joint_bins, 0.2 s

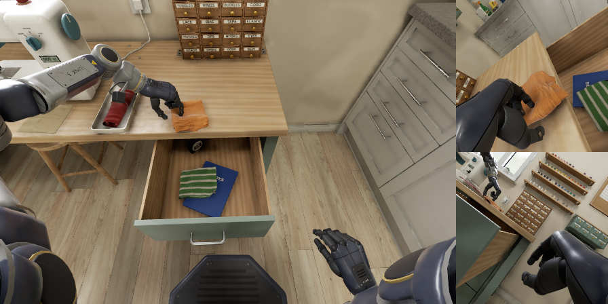R joints 62 -36 27 107 96 -106 -107, 224 -240 169, 70 25 -67, 63 23 75, 6, tips 16 32 124, 16 61 125, 6 43 75, -10 40 66, -21 39 59. L joints 36 90 -108 50 -35 64 99, 603 190 251, 1 -9 -100, -20 98 -9, 22, tips 15 -21 124, 15 -73 125, 6 -43 74, -10 -41 66, -21 -39 59. Torso joints 427. Base. Head 0 55. Camera 104 1 744, 57 0 -82, 0 -100 0

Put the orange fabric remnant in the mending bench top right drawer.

128 128 128 128 128 128 128 16 128 128 128 128 128 128 128 128 128 128 128 128 128 128 128 128 127 128 127 128 128 127 59 128 128 128 128 128 128 128 128 128 128 128 128 128 128 128 128 128 128 128 128 128
